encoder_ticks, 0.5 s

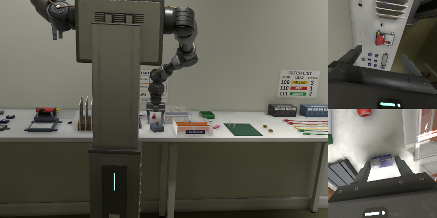R joints 62 13 -109 64 -56 -14 -40, 500 -159 814, 0 0 -100, 3 -100 0, 69. L joints 143 50 -133 117 -76 28 -119, 440 389 1300, 0 0 -100, -100 -4 0, 110. Torso joints 931. Base. Camera -1426 -158 1431, 96 -2 -27, -1 -100 4
2757,2201,804,2781,1415,1893,1589,69,3673,2612,529,3382,1184,2369,689,110,931,0,0,2048

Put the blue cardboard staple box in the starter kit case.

2757,2201,805,2778,1415,1893,1592,65,3673,2612,529,3382,1184,2370,689,110,931,0,0,2048
